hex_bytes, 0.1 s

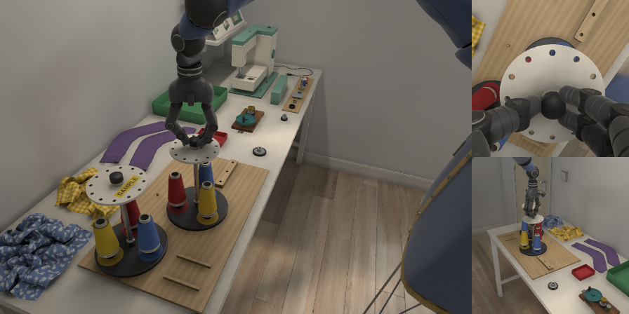R -98 481 751, 0 100 0, 100 0 10, 17, tips 0 -21 176, 15 19 178, -15 20 178. Base. Camera 1503, 2 58 81, 100 -4 0

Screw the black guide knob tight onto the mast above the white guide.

7FE8037FA7FA807A7CFB1800800800800800800800800800800800800
